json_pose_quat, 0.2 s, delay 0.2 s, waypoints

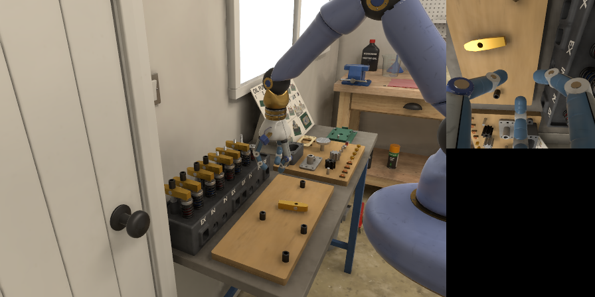R 503 -27 137, 0 -1 -100, 91 -42 1, 41, tips 0 -29 147, 24 14 147, -25 14 147. Base. Camera 141 823 594, 49 -77 -40, -85 -52 -3
{"arm": {"position": [0.503, -0.027, 0.137], "rotation": [0.005, 0.843, 0.538, -0.001], "gripper": 0.041, "thumb": [0.000, -0.029, 0.147], "index": [0.024, 0.014, 0.147], "middle": [-0.025, 0.014, 0.147]}, "base": [0.000, 0.000, 0.000]}

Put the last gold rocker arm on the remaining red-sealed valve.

{"arm": {"position": [0.456, -0.011, 0.114], "rotation": [0.003, 0.963, 0.268, -0.004], "thumb": [0.000, -0.028, 0.146]}}
